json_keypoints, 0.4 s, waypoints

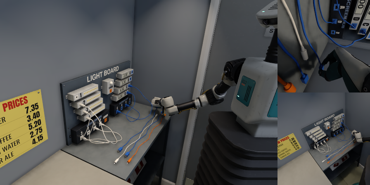R 297 -662 43, -31 -74 -60, 92 -39 0, 4, tips 15 32 124, 16 59 126, 7 45 63, -10 43 56, -22 42 51. Base. Camera 566 663 701, -8 -92 -38, -100 6 6
{"arm": {"points": [334.0, -572.8, 114.9, 285.3, -656.8, 43.5, 307.8, -666.3, 43.4], "thumb": [15.3, 32.4, 124.2], "index": [15.7, 58.8, 125.6], "middle": [6.8, 44.8, 62.7], "ring": [-9.8, 43.1, 55.8], "little": [-21.9, 41.6, 50.6]}, "base": [0.0, 0.0, 0.000]}

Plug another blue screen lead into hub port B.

{"arm": {"points": [294.6, -492.7, 124.1, 264.6, -597.8, 73.6, 284.2, -599.6, 69.8], "thumb": [15.4, 43.4, 121.2], "index": [17.7, 47.8, 121.6], "middle": [6.7, 44.6, 63.2], "ring": [-9.9, 43.3, 55.7], "little": [-21.5, 41.7, 50.5]}, "base": [0.0, -0.1, 0.000]}
